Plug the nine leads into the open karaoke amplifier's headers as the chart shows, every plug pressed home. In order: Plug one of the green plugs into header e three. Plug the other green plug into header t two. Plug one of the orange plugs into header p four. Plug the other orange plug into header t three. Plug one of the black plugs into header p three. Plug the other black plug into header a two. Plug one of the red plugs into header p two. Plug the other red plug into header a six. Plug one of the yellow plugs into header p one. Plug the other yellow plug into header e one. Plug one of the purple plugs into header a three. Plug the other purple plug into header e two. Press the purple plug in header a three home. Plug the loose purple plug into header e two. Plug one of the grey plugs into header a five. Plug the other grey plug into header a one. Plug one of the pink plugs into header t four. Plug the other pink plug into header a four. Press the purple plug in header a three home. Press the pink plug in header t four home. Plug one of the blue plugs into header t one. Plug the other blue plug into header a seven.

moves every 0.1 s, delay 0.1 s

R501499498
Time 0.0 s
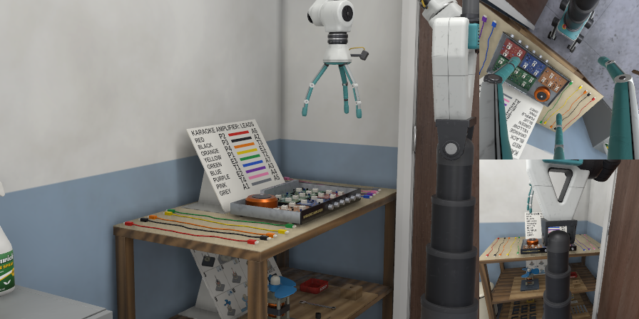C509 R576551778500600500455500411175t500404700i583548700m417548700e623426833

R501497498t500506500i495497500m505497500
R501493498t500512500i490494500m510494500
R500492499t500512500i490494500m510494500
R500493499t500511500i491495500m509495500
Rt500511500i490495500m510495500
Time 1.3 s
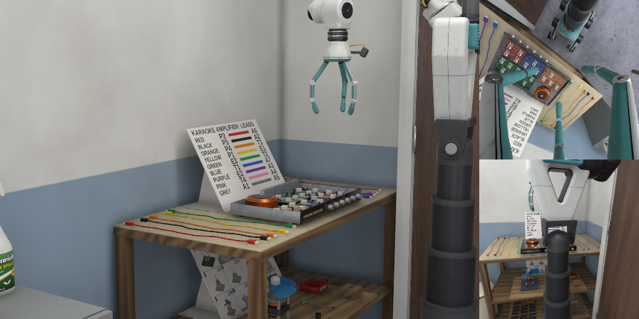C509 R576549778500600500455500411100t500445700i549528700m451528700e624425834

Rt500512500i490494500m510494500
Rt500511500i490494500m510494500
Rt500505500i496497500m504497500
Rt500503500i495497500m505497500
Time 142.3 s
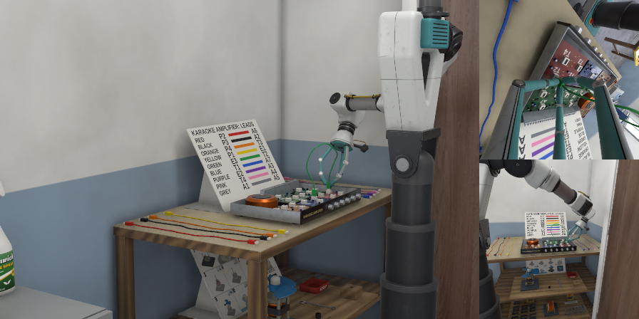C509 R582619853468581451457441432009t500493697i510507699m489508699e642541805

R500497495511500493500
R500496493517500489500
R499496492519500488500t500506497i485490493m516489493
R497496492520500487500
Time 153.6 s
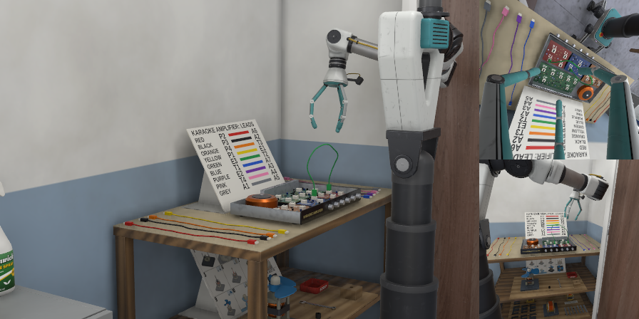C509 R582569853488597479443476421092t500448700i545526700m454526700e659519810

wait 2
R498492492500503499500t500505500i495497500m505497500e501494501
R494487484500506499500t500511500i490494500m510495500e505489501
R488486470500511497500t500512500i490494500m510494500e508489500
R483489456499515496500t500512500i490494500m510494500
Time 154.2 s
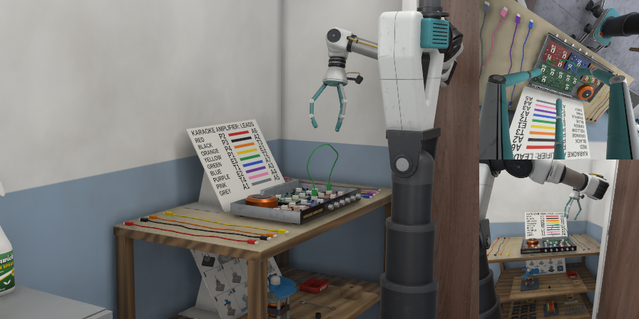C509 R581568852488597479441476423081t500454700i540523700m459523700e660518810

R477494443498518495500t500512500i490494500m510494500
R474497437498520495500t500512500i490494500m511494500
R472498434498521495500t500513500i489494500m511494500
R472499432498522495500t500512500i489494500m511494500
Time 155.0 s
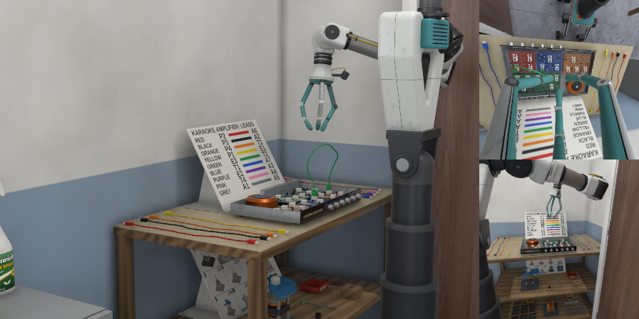C509 R565566815491598482412483455027t500480699i517510698m483510698e658520810

R474518436499522494500t500499501i502501502m498501502
R474523436500522493500i501500501m499500501e471516500
R474526437501522493500e467517499
R474525437501522493500e463513499
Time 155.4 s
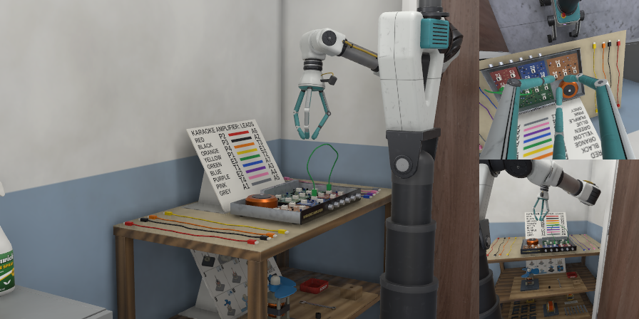C509 R556572795493598483403489478023t500483699i515509700m484509700e648527810

R474525436501522493500e459516497
R475525436502522493500e456513496
R475525436502522493500e452513494
R475525436503521493500e449510492
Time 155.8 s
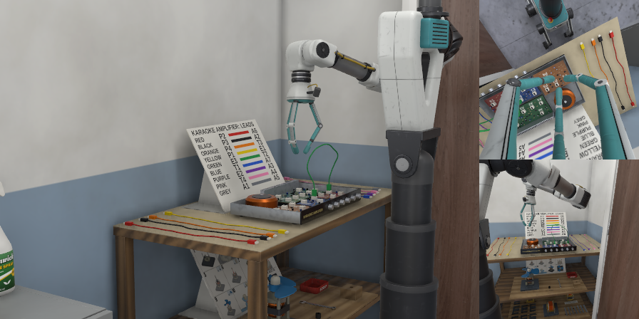C509 R547580775498599486400498503023t500482699i515509700m484509700e633532809

R474525437503521494500e447510489
R474526437503521494500e446507487
R475528437504521494500e445508483
R476529438504520495500e446514477
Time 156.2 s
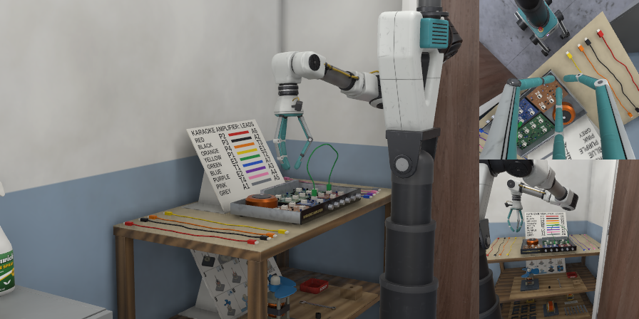C509 R539589755503599489404505526023t500482699i515509700m484509700e615536806

R476532440504519495500e448514474
R477536442503518496500e452513472
R479542448503515497500e460516471
R482548456503511498500
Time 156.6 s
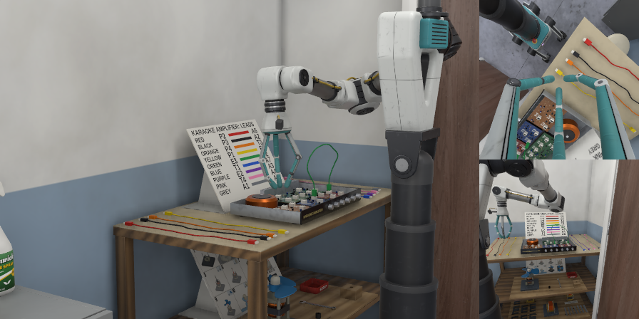C509 R531600736507599492412510547023t500482699i515509700m484509700e596540798

R487550469502507499500
R491546483501504499500
R495538495
R498528501
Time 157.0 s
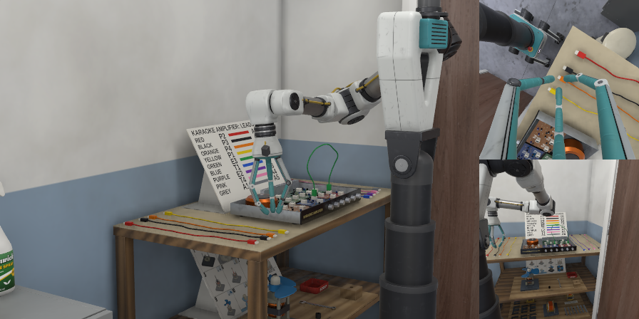C509 R525615725510599494418511556023t500482699i515509700m484509700e588547789

R500517502
hold
hold
hold
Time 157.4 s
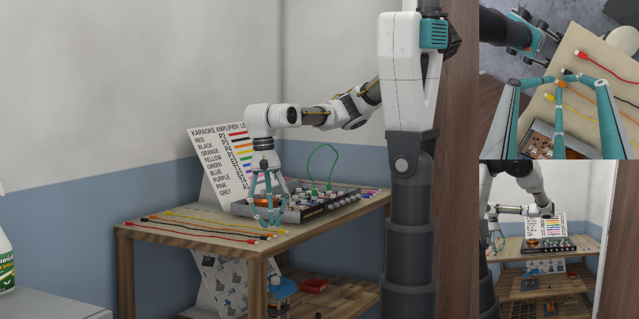C509 R525623726510599494418512556023t500482699i515509700m484509700e589550788

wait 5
R500500499
hold
hold
R498504503500499499500
R497508507500498498500
R496511510501497497500
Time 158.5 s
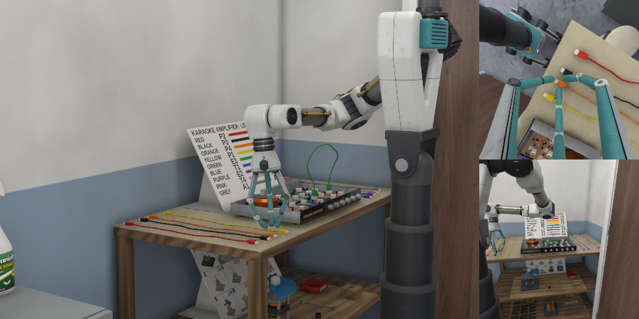C509 R525623726510599494418511556023t500482699i515509700m484509700e589550788

R497512510501496496500
R498513507
R499512504
R499510501
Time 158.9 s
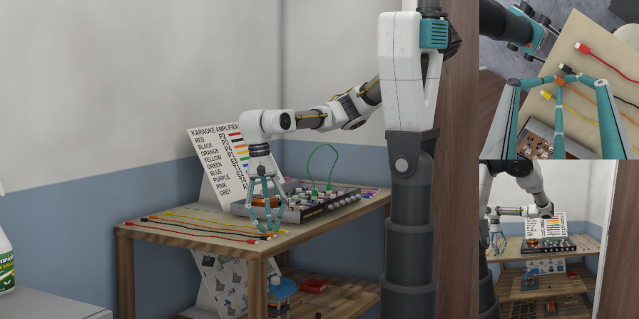C509 R524627730514599495417515553023t500482699i515509700m484509700e588550787

R500508499
hold
hold
hold
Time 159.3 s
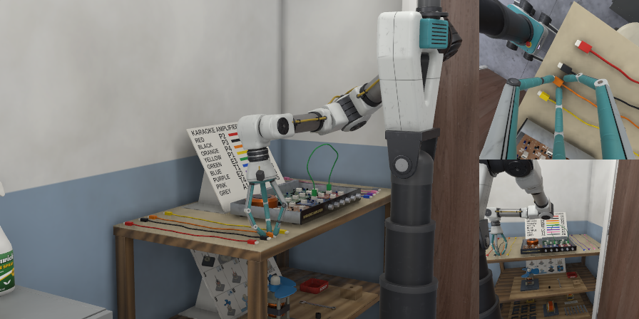C509 R524630730514599495416515553024t500481699i515509700m484509700e588551786

hold
hold
Rt500501500i495498500m505497500
hold
Ri495497500m505497500
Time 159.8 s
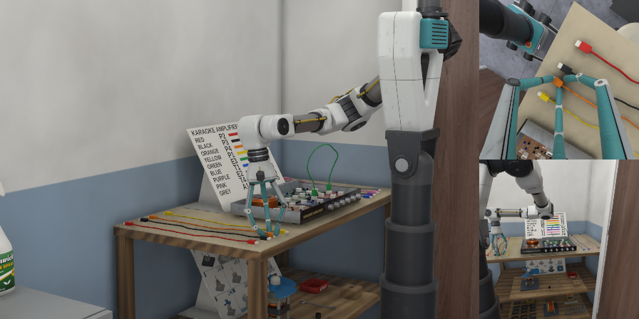C509 R524631730514599495416515553023t500481700i515508700m485508700e588551786

Rt500501500i495497500m500500499
Rt500506498i493496497m508496497
Rt500513496i486492494m516492494
Rt500518494i481489491m523488491
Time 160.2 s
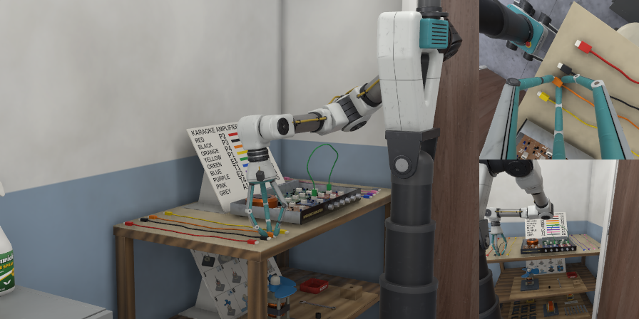C509 R524631730514599495416515553018t500481700i511506700m487507700e588551786

Ri481490492
R500499499t500516495m521489491
R500497499i481491491
R500491499
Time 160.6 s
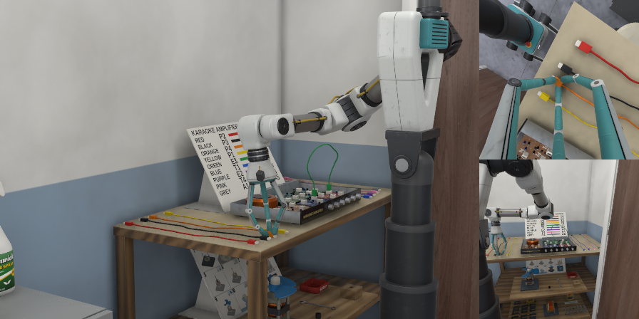C509 R524630730514599495416515553012t500487697i510504699m489505699e588551786

R500482499
R501479499
Rt500506498i487495495m515494494e499491505
hold
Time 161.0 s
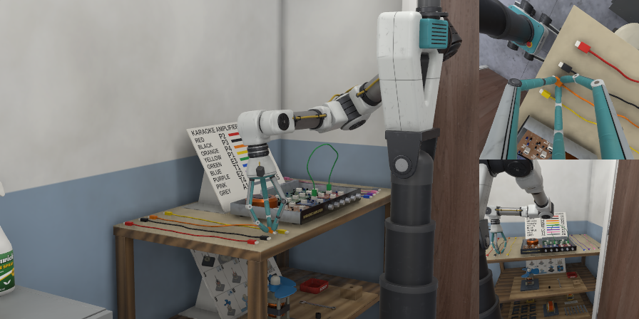C509 R524626730514599495416515553011t500487697i510503699m489504699e588550787

R500497499
hold
hold
R501488498500499500500i487496495m514493494
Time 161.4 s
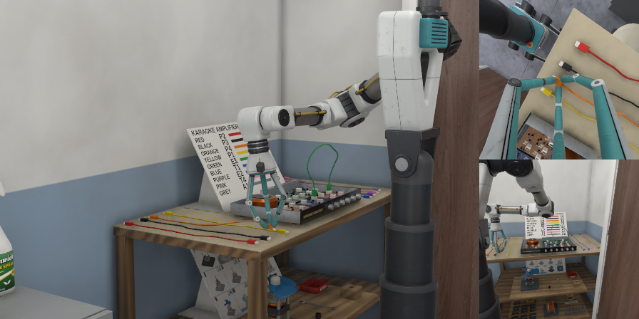C509 R524625730514599495416515553012t500487697i511504699m489505699e587548788

R503476497499498500500
R510462493499495501500t500505499i487496496m513494495
R518454488498490501500
R526448483497485502500i488496496
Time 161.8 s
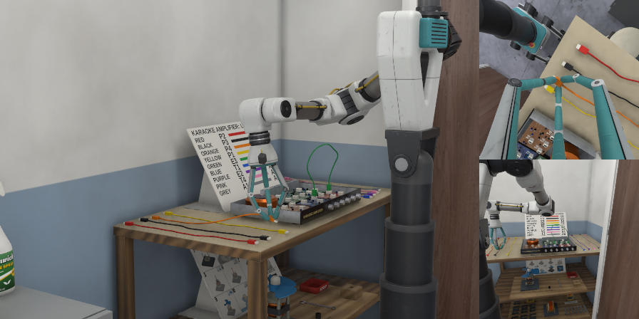C509 R525617729514599494415515550012t500487698i511504699m489505699e587546789

R531444480496481503500e502471519
R535444482495478503500t500507498i486495495m514493495e504463524
R536448490495474504500t500508497i484494494m516492494e511462528
R532465509493472507500t500509497i483493493m518492493e532472531
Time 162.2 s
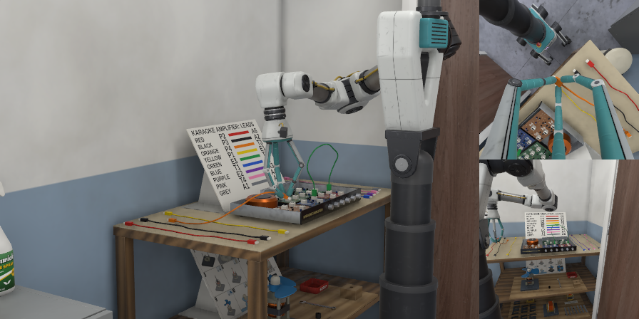C509 R534600723511599493406512530012t500487698i511504699m489504699e588539794

R525483530491470510500
R518498547490471513500
R514506555489471515500t500509497e590494530
R512509556489472517500
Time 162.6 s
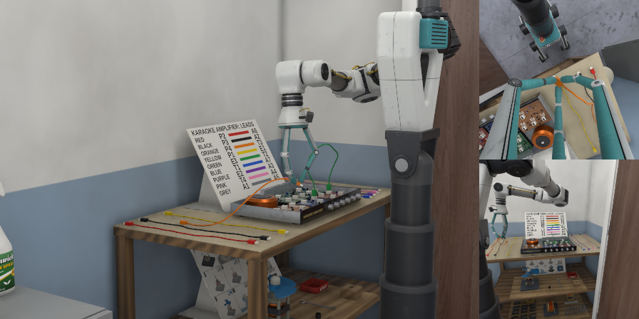C509 R542594732502599486400502497011t500487698i510504699m489504699e602531805

R512511556490472519500t500505498i488496496m513495495
R511511556491473521500
R511510556492473523500
R511510557494474524500
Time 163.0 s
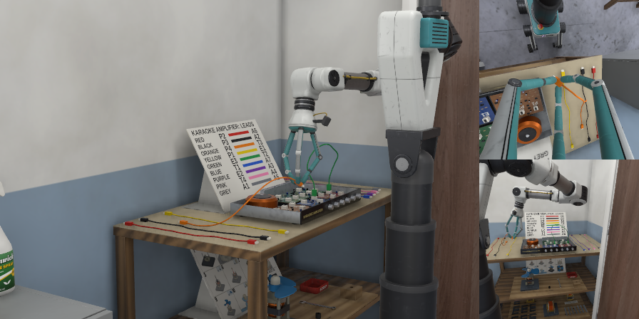C509 R545597750488595473407479468012t500487697i511504699m489505699e632528811

R512510557495475525500
R512511559496476526500
R512512560496477526500
R511514562497479525500
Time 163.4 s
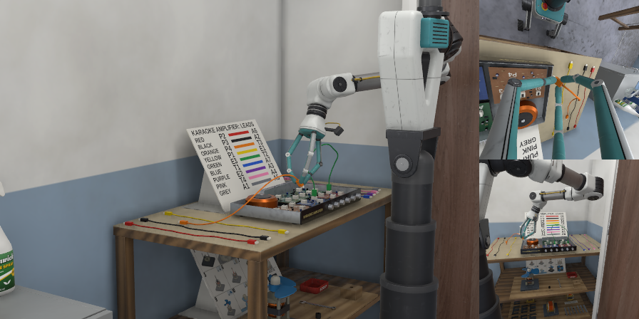C509 R548601768472588461429454447012t500487697i511504699m489505699e655520810

R510517561498483522500
R508525547499488516500
R505532529499493510500
R503533512
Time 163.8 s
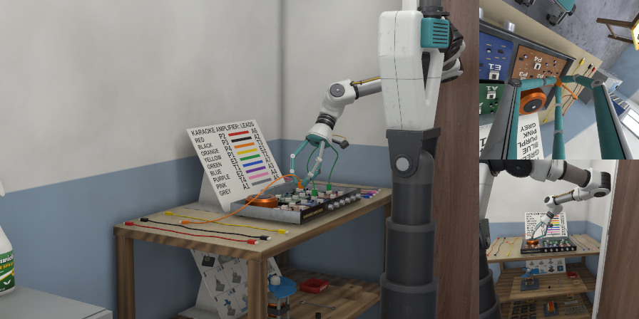C509 R551607786461579452452438438012t500487697i511504699m489505699e664515809

R501527503
R500516500
R501507498501500500500
hold
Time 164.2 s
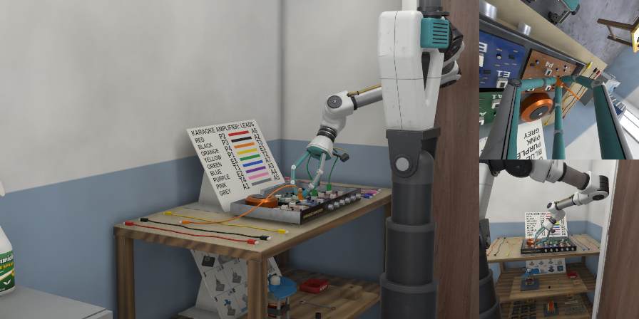C509 R551615788460577451455437437012t500487697i511504699m489505699e662519808

hold
R500499499
R500499499
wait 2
R500502499499499498500
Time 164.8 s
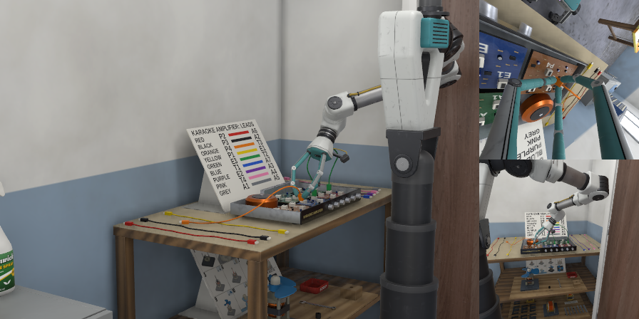C509 R551616788460578452455437437012t500487697i511504699m489505699e662519808

R500506499499497496500t500504499i489497496m512496496
R500508499m511496496
R500507499
R501505499i490498497
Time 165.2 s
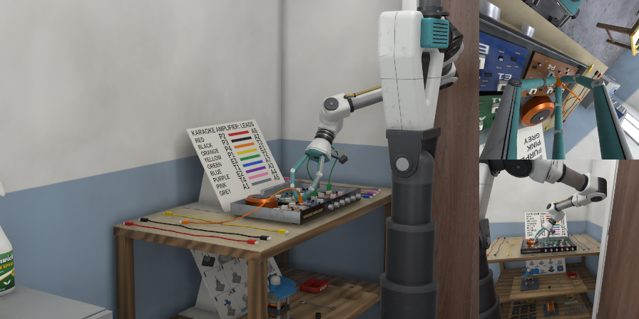C509 R551618788463578450454438436012t500487698i511504699m488505699e660521809

R501503498501500499500
R501501498505500496500
R501498498510500493500e496494503
R501496499515500490500i488494495m512494495
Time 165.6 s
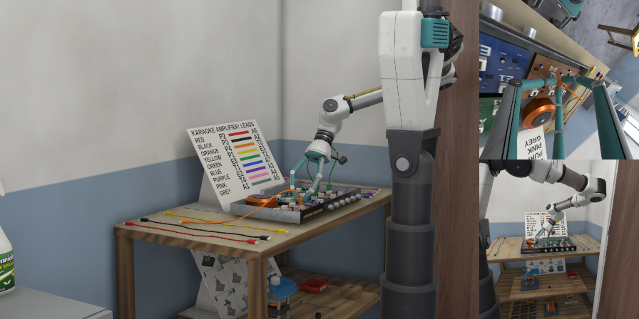C509 R552619788465580452453440435012t500488697i511506699m488506699e659522809

R501496500517500489500t500503499i487493495m514493495
R501496500518500489500t500503499i486493494m515492494
R500497499518500489500
R500498498518500489500m514494495
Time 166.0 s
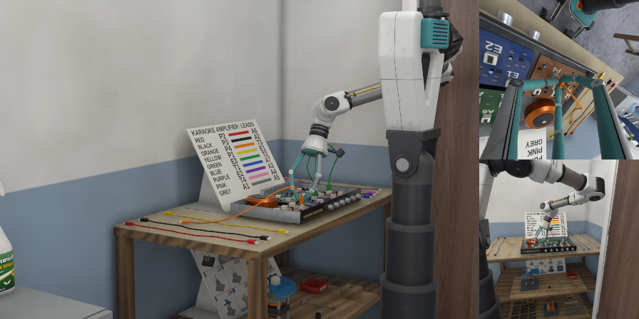C509 R553619789476591467447459426008t500492696i511502698m489503699e657520810

R499498498515500490500
R499498498510500494500i487497496
hold
hold
